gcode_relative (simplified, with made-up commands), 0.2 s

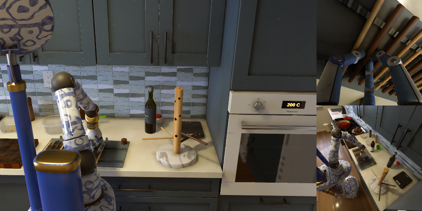R 446 61 28, 0 0 -100, -2 100 0, 14, tips 0 -18 147, 8 7 148, -14 8 147. Base. Camera -969 -372 906, 92 5 -38, 6 -100 1

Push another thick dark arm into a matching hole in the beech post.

G91 G1 X0.0 Y0.3 Z0.4 A0.0 B0.0 C0.0 S0.0
M100 (thumb) 0.0 4.3 -1.5
M100 (index) -2.0 -1.9 -3.6
M100 (middle) 6.6 -3.6 -3.3
